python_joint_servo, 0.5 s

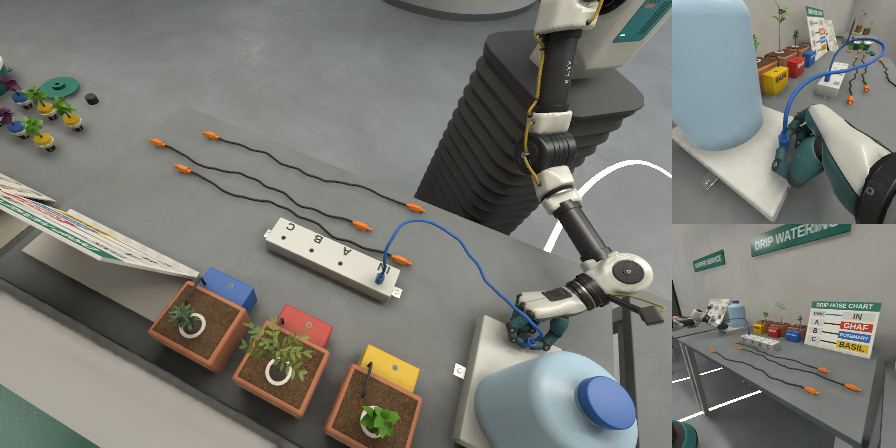R joints 31 1 55 -57 -80 136, 564 -391 43, 48 -38 -79, -46 -87 14, 4, tips 20 33 106, 18 59 108, 7 45 63, -10 43 56, -22 42 51. Torso joints 365. Base. Camera 597 -841 681, -51 22 -83, 27 96 9
arm.servo_j([0.536, 0.011, 0.959, -0.995, -1.403, 2.381])
arm.gripper.move(0.004)
arm.move_thumb(0.020, 0.033, 0.106)
arm.move_index(0.018, 0.059, 0.108)
arm.move_middle(0.007, 0.045, 0.063)
arm.move_ring(-0.010, 0.043, 0.056)
arm.move_little(-0.022, 0.042, 0.051)
torso.move(0.365)
base.move(0.000, 0.000, 0.000)

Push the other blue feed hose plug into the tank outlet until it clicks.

arm.servo_j([0.541, 0.010, 0.900, -1.007, -1.384, 2.413])
arm.gripper.move(0.000)
arm.move_thumb(0.021, 0.058, 0.090)
arm.move_index(0.024, 0.036, 0.091)
arm.move_ring(-0.010, 0.043, 0.055)
arm.move_little(-0.021, 0.042, 0.051)
